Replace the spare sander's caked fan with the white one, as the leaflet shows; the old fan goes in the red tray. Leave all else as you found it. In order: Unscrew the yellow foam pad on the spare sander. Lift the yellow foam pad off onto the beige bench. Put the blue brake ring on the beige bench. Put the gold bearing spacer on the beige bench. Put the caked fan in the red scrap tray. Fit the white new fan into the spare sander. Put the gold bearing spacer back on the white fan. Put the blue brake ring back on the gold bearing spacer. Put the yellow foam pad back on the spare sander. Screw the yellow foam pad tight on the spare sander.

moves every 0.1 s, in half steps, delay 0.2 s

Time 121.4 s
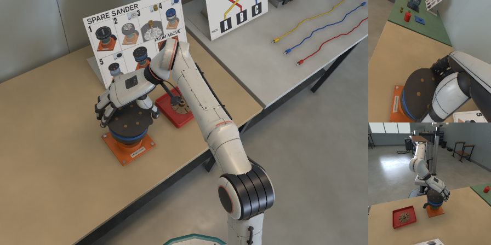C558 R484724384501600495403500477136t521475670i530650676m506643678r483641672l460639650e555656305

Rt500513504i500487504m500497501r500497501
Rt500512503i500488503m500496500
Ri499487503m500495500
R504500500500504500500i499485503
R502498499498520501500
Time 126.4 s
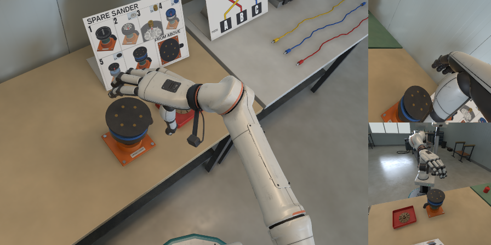C558 R495687369472595513414469541136t521473668i530661670m506662671r482662665l460658638e576645254

hold
hold
hold
hold
hold
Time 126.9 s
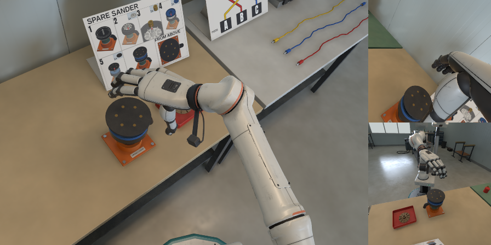C558 R495687369472595513414469541136t521473668i530661670m506662671r482662665l460658638e576645254

done
